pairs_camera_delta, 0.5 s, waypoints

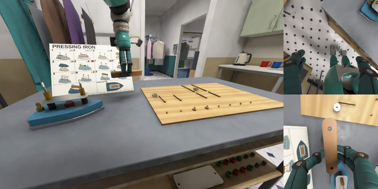R -75 -100 420, 1 92 40, 38 36 -85, 24, tips 0 -21 145, 12 21 146, -12 21 146. L -277 -62 -103, 0 92 39, 62 -31 72, 126, tips 0 75 145, 12 -74 147, -12 -74 147. Base. Head -52 23. Camera 212, 0 -92 -39

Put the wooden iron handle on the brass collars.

R: position x=-159 y=+16 z=-103 rotation rx=-0.4 ry=+0.7 rz=-0.1 grip=-15 thumb thumb_x=+0 thumb_y=+18 thumb_z=-7 index index_x=+0 index_y=-15 index_z=-5 middle middle_x=+0 middle_y=-15 middle_z=-5 | L: position x=+0 y=+1 z=+1 rotation rx=-0.1 ry=+0.0 rz=-0.1 | base forward=+0 left=+0 turn_left=+0.0 | head pan=+0.1 tilt=+0.0
